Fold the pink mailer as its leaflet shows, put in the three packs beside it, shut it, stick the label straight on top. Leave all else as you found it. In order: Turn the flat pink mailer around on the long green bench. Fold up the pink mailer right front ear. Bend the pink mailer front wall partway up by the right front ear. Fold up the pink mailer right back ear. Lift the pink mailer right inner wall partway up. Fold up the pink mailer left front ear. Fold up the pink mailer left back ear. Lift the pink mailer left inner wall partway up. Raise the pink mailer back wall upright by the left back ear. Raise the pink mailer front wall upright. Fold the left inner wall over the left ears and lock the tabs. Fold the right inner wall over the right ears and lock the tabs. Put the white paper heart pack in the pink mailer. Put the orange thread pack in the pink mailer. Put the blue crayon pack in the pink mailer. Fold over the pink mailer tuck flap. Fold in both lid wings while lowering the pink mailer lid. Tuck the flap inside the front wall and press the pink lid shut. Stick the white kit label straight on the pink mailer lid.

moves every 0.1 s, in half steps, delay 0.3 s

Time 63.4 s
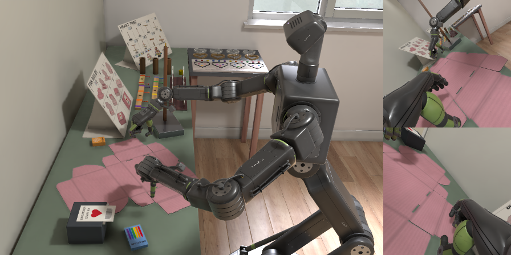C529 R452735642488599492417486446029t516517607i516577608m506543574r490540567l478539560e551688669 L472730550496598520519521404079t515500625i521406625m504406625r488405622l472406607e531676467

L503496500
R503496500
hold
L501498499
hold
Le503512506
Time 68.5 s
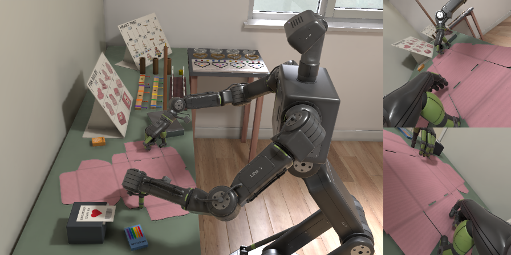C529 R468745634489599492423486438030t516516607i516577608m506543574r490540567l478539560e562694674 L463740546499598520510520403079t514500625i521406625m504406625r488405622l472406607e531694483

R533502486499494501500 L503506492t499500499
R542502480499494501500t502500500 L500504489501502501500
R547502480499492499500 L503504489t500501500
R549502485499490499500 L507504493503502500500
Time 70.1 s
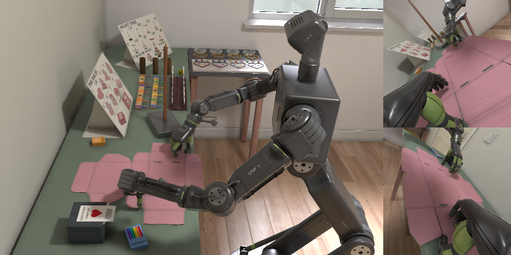C529 R499745623491599490433486427029t517516607i516577608m506543574r490540567l478539560e582693685 L461740546500598520501520402083t520505624i521406625m504406625r488405622l472406607e527692488

R515500489 Lt496494500
Lt496494500
Rt500500499 L501504501t497494501
Lt497494501
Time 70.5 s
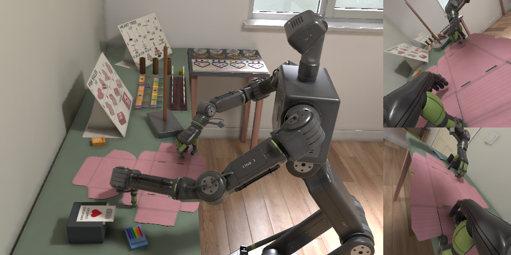C529 R504745620490599490433486427030t517516607i516577608m506543574r490540567l478539560e585693686 L458740548501598520495520402082t517503624i521406625m504406625r488405622l472406607e523688495

Lt497494501
R501500499 L503502500
R507498499497498503500 L501492499t498494501
R513496499494494505500 L503482500500500500500
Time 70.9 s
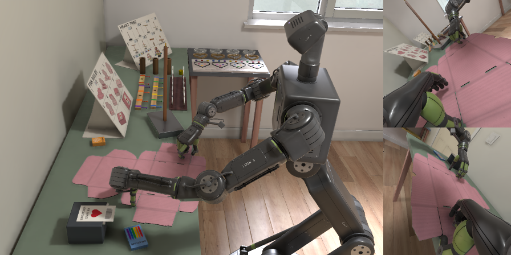C529 R504745620491599490433486427029t516516607i516577608m506543574r490540567l478539560e585693686 L458740548501598520495520402081t515502624i521406625m504406625r488405622l472406607e523688495

R521494499490490507500 L519474515494500500500t500496500
R527490499487488509500t500499500 L540474531487500501500t501502500
R528490501485486511500 L552486544484498501500t502504499
R525492501485488511500 L556498549482498501500
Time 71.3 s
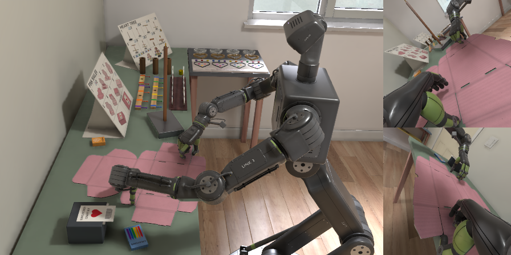C529 R506745620488598486436481425029t516517607i516577608m506543574r490540567l478539560e587691688 L459737549501598518495518402075t513496625i521406625m504406625r488405622l472406607e523689493

R520502501484492512500 L556506551482500501500
R513508499483496514500 L552510550484500501500e503506503
R507512493484498512500 L541522538489498500500t500501500
R505510485488500508500 L528530524
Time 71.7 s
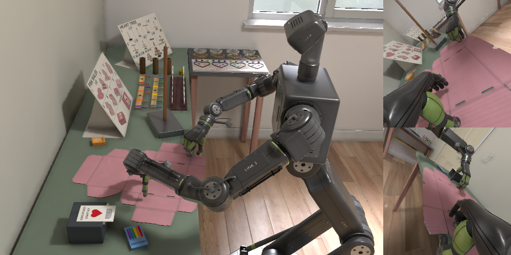C529 R511743619482595474445468423029t516516607i516577608m506543574r490540567l478539560e593688691 L470736559500600505496505400079t515500624i521406625m504406625r488405622l472406607e526692490

R502504476493500504500 L517528512
R501498475499500501500 L508518503
R499484482 L504510499
R497470491504500499500
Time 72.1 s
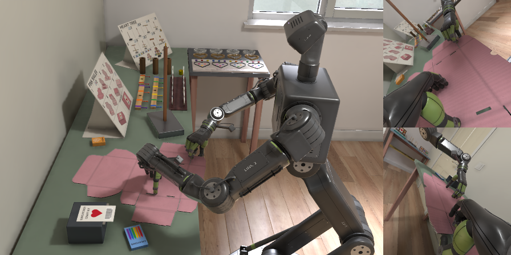C529 R512746617476591465448458426029t516516607i516577608m506543574r490540567l478539560e596693688 L477742566500600500496500400079t515501624i521406625m504407625r488405622l472406607e527694491

R495462491506500497500 L503510497m500497501
R493456484504500496500
R491454473504500496500e472486505 Lt500499501m500496501
R490458463504498496500t499501500 Lt500498501m500495501
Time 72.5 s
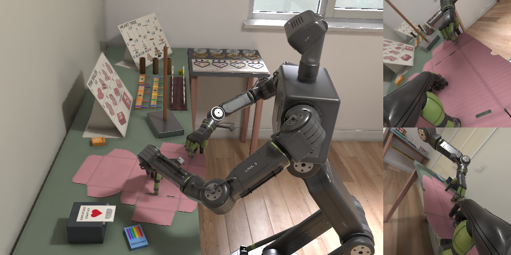C529 R511741614477592467447460425030t516516607i516577608m506543574r490540567l478539560e594690690 L477742566500600501497501400079t515502624i521406625m504408625r488405622l472406607e528694491

R492464453504494499500
R495472445504488499500 Lm501494501
R496484438501484499500 Lt500498500
R498498436500480500500 Lm501493501
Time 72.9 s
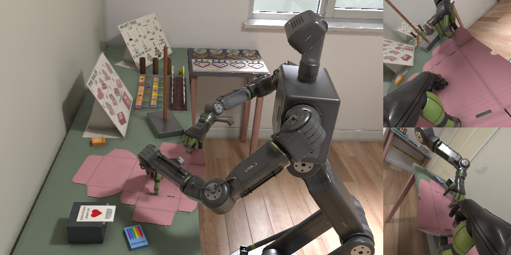C529 R509732607480593470448463423029t516516607i516577608m506543574r490540567l478539560e587690689 L477742566500600501497501400079t515501625i521406625m504408625r488405622l472406607e527694491

R499514441500480500500
R499526446500482500500 Lm500493501
R501532458499484501500t500500499
R502534470500484500500
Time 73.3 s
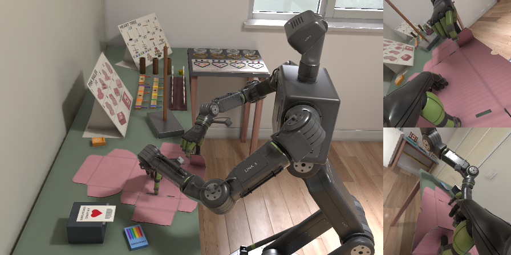C529 R509732594484593468459464416029t515517607i516577608m506543574r490540567l478539560e578696682 L477742566500600501497501400079t515500625i521406625m504407625r488405622l472406607e527694491

R502528479500488500500
R502518487500494500500t501501500i500499500 Lm500493501
R502510496500498500500t501503499i501497499m500500499r500500499l501500499
R501502501t501507499i501493498m500500497r500500497l501500497 Lt500500499m499493501
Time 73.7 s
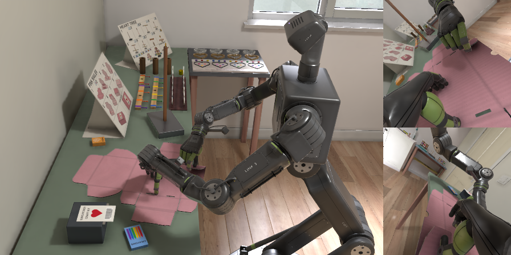C529 R509740586488593466469464412029t515517606i516577608m506543574r490540567l478539560e573700676 L477742566500600501497501400079t515500625i521406625m504406625r488405622l472406607e527694491

R503492509500504503500t501514497i502487496
R502482514501508504500t501515497i502486496m500500497r500500497l501500497 Lm499494500
R504472521503512506500t502518494i503484494m500500497r500500497l501500497 Lt500501500
R505464528504518510500t502512496i502490497m500500497r500500497 Lm500495500
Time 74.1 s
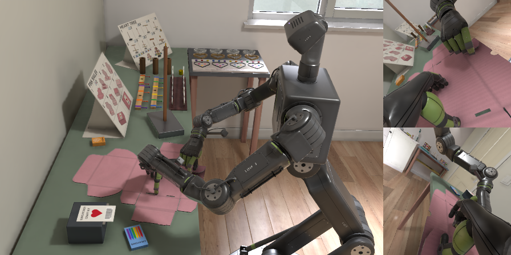C529 R509740587487593467469464412019t516524605i517570606m506543572r490540564l479539558e574700676 L477742566500600502496502400079t515500624i521406625m504404626r488405622l472406607e528694491

R506466533505518511500t500490503i498509505m500500502r500500502l500500503 Lm500496500
R507472534504516510500t499487505i497510506m500501504r500501504l499501504 Lt500502500
R512482536505514509500t499486506i498510505 Lm500497500
R513492537508512509500t500491504i500501501m500500503r500500502l500500502 Lm500500501
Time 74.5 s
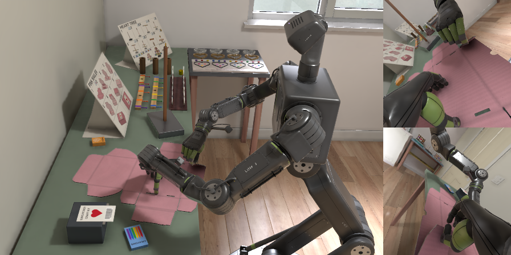C529 R509732593476593472460464415001t518537602i519562605m506543570r490540563l479539557e579697681 L477742566500600501496501400080t515499624i521406625m504403625r488405622l472406607e528694491

R512500527510506505500t500496503i501495499m500499501r499500500l501499500 Lt499503500
R509506516510498502500t501501501i502489496m500500497r500500497l501500498 Lm500503501
R508510512513492499500t501508498i503484492m500500497 Lm500503501
R510510510518490499500t502511497i503484492m500500497r500500497l501500497 Lt498504500m500504500
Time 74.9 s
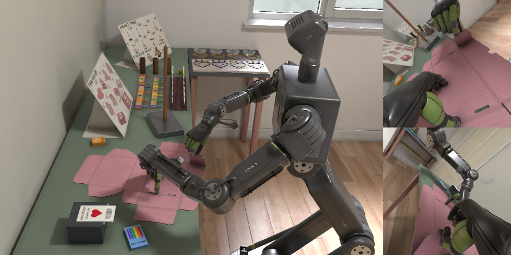C529 R511729599470593477457465417006t518534602i518566607m506544574r490540566l479539559e585694686 L477742566500600501496501400080t516499624i521406625m504401625r488405622l472406607e527694492

R514510512524486499500i501490496m500500497r500500497l500500498 Lm499504500
R517508512528482498500t499491507i498506506m500500504r500500503l500499503 Lm499505501
R518512513530480497500t500493505i499503504m500500503r500500503l500500503 Lt498501500m500501500
R518516513530480497500t500492506i499505505m500500504r500500504 Lt499492500i500505500m500503500
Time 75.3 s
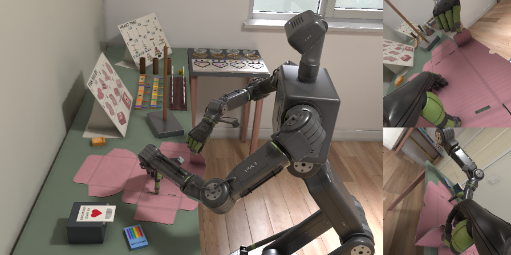C529 R513730602471595487463476410000t518542600i520554603m506544570r490540562l479540556e583691687 L477742567500600501496501400081t516500625i521406625m504402625r488405622l472406607e527694492

R517516512526484498500t501494505i500500501r500500501 Lt500482500i500509501m500505500
R514516509520488498500t502498504i501496498m500500498r500500498l500500498 Lt500475499i500512500m500508500
R511516506t503506500i502488493m500500497r500500497 Lt500482500i500507501m500507501r500505500l500502501
Rt504513496i503483488m500500497l500500497 Lt500491500i500503500m500502500
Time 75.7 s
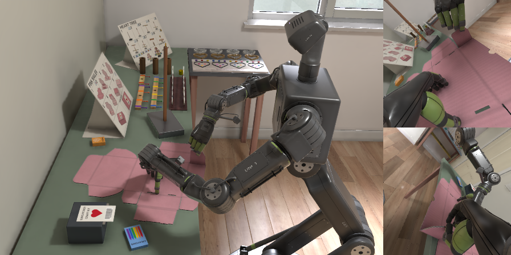C529 R516730605472596504475497403000t515541600i519558607m506543574r490540566l479539559e578689687 L477742566500600501497501400074t516496625i521410626m504403625r488405622l472406607e527694492

Rt504514495i504483488m500500497r500500497l501500498 Lt500501500i500498500m500498500l500502501
Ri504483489m500500497r500500497l501501498 Lt500504500i500497500
Rt504510498i503485492m500500497l501501498 Lt500506500i500496500m500497500
Rt502496507i500498503m500500505r500500505l500499504 Lt500507500i500495500
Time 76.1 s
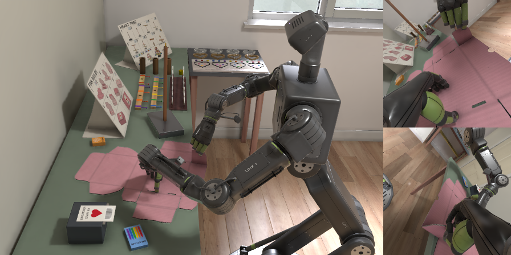C529 R517730606472596506477499403000t516545599i519555605m507544570r490540562l479539556e577689686 L477742566500600501497501400062t515488625i521414626m504407625r488409622l472408608e527694491

Rt502497507i500497502 Lt500508500i500494500
Rt502497506i500496500 Lt500508500
Rt502498506 Li500497499m500498500
Rt502498505 Lt500508499
